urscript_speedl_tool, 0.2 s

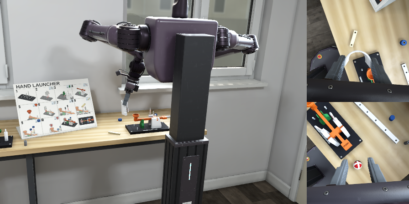R 161 536 1775, -36 93 10, 28 0 96, 40. L -129 520 1644, -27 96 -1, 6 3 100, 52. Base. Camera 709, 1 30 95, 100 -5 0

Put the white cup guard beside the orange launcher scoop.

speedl(in_tool([-0.002, 0.002, 0.000, 0.00, 0.00, 0.00]), a=5) # right
rq_move(162) # right
speedl(in_tool([-0.160, 0.143, -0.013, 0.30, 0.23, -1.12]), a=5) # left
rq_move(139) # left
set_base([0.000, 0.000, 0.00])
